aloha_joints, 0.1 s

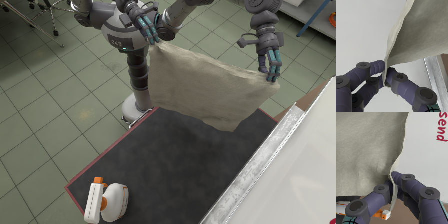R joints 164 -15 61 69 -50 -21 45, 311 214 1274, 66 71 -26, 18 19 97, 0, tips 0 -1 97, 8 3 98, -8 4 98. L joints 170 25 -36 52 16 -49 -33, 363 503 1276, 83 30 -48, -45 -16 -88, 0, tips 0 -2 96, 8 -11 95, -8 -5 98. Torso joints 295. Camera 653 327 1609, -41 -9 -91, -22 98 1
[2.963, 0.439, -0.635, 0.905, 0.274, -0.855, -0.575, 0.00, 0.000, -0.002, 0.096, 0.008, -0.011, 0.095, -0.008, -0.005, 0.098, 2.870, -0.256, 1.071, 1.210, -0.867, -0.372, 0.783, 0.00, 0.000, -0.001, 0.097, 0.008, 0.003, 0.098, -0.008, 0.004, 0.098, 0.295]

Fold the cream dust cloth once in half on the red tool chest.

[2.961, 0.440, -0.635, 0.903, 0.275, -0.856, -0.574, 0.00, 0.000, -0.015, 0.087, 0.008, -0.007, 0.094, -0.008, 0.011, 0.090, 2.871, -0.254, 1.071, 1.213, -0.868, -0.371, 0.783, 0.00, 0.000, 0.016, 0.087, 0.008, -0.010, 0.091, -0.008, -0.010, 0.091, 0.295]
